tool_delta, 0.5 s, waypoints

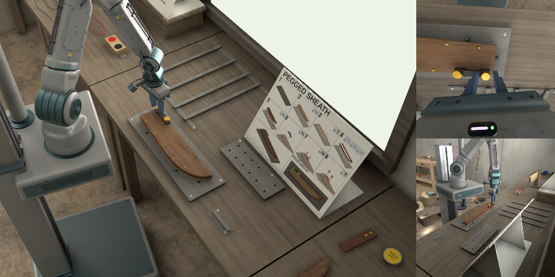R -198 1323 1326, 0 100 1, -66 -1 75, 33. Base. Camera 2190, -1 75 66, 100 1 0

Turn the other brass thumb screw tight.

R500500497501501385500 B500500500
